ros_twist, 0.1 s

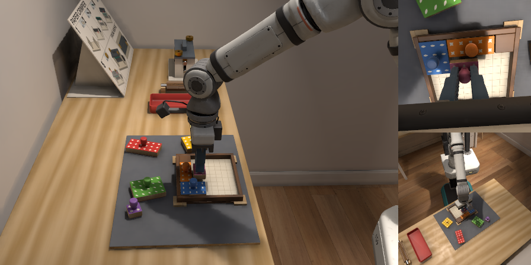R 594 -72 66, 0 1 -100, 32 -95 -1, 16. Camera 428 635 639, 20 -81 -55, -96 -26 4

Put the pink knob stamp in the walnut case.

twist: {linear: {x: -0.001, y: 0.011, z: -0.043}, angular: {x: 0.00, y: 0.00, z: 0.00}}
gripper: {position: 0.000}
